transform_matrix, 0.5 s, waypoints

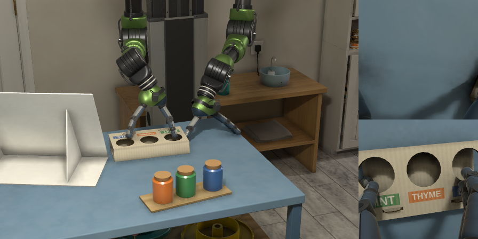R 480 -274 53, 34 -14 -93, -9 -99 11, 126, tips 0 -75 146, 12 74 147, -12 74 147. L 488 -74 -1, 34 6 -94, 15 -99 -1, 126, tips 0 103 127, 12 -103 129, -12 -103 128. Base. Camera 2184 -733 807, -88 29 -37, 31 95 -1
right matrix: 0.934 -0.093 0.344 0.480 -0.047 -0.989 -0.140 -0.274 0.354 0.115 -0.928 0.053; gripper: 0.126; thumb: 0.000 -0.075 0.146; index: 0.012 0.074 0.147; middle: -0.012 0.074 0.147
left matrix: 0.927 0.151 0.343 0.488 0.137 -0.988 0.063 -0.074 0.348 -0.012 -0.937 -0.001; gripper: 0.126; thumb: 0.000 0.103 0.127; index: 0.012 -0.103 0.129; middle: -0.012 -0.103 0.128
base: 0.000 0.000 0.000

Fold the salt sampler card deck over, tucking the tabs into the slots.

right matrix: 0.935 -0.084 0.345 0.490 -0.049 -0.993 -0.110 -0.273 0.352 0.086 -0.932 0.052; thumb: 0.000 -0.078 0.144; index: 0.012 0.074 0.146; middle: -0.012 0.074 0.146
left matrix: 0.931 0.163 0.326 0.487 0.129 -0.984 0.122 -0.069 0.341 -0.072 -0.937 -0.013; thumb: 0.000 0.095 0.133; middle: -0.012 -0.100 0.130
